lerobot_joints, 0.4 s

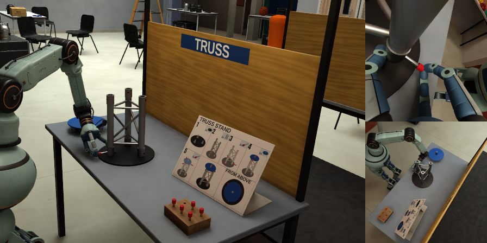R joints -24 61 90 -43 74 -116, 383 27 752, -25 -79 -56, -97 19 16, 49, tips 0 -88 142, 3 0 145, -7 -2 145. Torso joints 258. Base. Camera -548 -1309 1484, 70 63 -33, 68 -73 6
{"j1.pos": -24.2, "j2.pos": 60.9, "j3.pos": 89.5, "j4.pos": -43.2, "j5.pos": 73.5, "j6.pos": -115.7, "grip.pos": 35, "thumb_x.pos": 0.0, "thumb_y.pos": -87.9, "thumb_z.pos": 141.9, "index_x.pos": 3.1, "index_y.pos": 0.4, "index_z.pos": 144.7, "middle_x.pos": -6.8, "middle_y.pos": -1.8, "middle_z.pos": 145.4, "t1.pos": 257.8, "forward.pos": 0.0, "left.pos": 0.0, "turn_left.pos": 0.0}

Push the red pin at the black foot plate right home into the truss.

{"j1.pos": -24.4, "j2.pos": 60.4, "j3.pos": 90.5, "j4.pos": -45.4, "j5.pos": 72.2, "j6.pos": -115.7, "grip.pos": 38, "thumb_x.pos": 0.0, "thumb_y.pos": -36.8, "thumb_z.pos": 148.2, "index_x.pos": -29.1, "index_y.pos": -17.2, "index_z.pos": 109.7, "middle_x.pos": 28.4, "middle_y.pos": -18.4, "middle_z.pos": 108.5, "t1.pos": 257.8, "forward.pos": -0.1, "left.pos": 0.0, "turn_left.pos": 0.0}
